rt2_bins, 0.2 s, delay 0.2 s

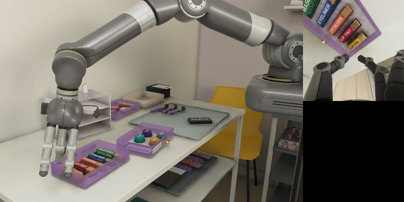R 642 493 85, 16 6 -99, -57 82 -5, 25, tips 0 -25 176, 30 123 159, 0 23 178, -30 124 158. Base. Camera 91 1086 460, 38 -88 -26, -92 -40 1

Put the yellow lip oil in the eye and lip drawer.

0 128 127 128 128 127 128 213 128 128 128 128 128 128 128 128 128 128 128 128 128 128 128
